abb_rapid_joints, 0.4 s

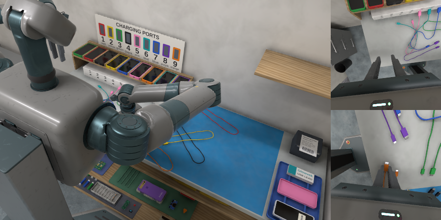R joints 79 15 -110 120 69 -77 37, 403 -5 879, 0 -1 -100, 96 -29 0, 15. L joints 102 76 -99 110 94 -92 34, 503 488 1098, -1 0 -100, -1 -100 0, 40. Torso joints 807. Base. Camera -280 -501 1839, 66 31 -68, 47 -88 6
T_ROB_R: MoveAbsJ [78.8,14.9,-109.9,120.4,68.6,-76.8,36.6], vmax, fine, tool0;
T_ROB_R: g_MoveTo 14.8;
T_ROB_L: MoveAbsJ [102.1,76.0,-98.7,110.3,93.6,-92.1,33.8], vmax, fine, tool0;
T_ROB_L: g_MoveTo 39.8;
Set_torso [807.3];
Set_base [0.0,0.0,0.0];

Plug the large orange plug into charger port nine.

T_ROB_R: MoveAbsJ [81.7,7.3,-102.4,114.4,76.5,-81.4,52.2], vmax, fine, tool0;
T_ROB_R: g_MoveTo 0.0;
T_ROB_L: MoveAbsJ [102.2,75.9,-98.6,110.5,93.6,-92.3,34.1], vmax, fine, tool0;
Set_base [-0.1,0.0,0.0];
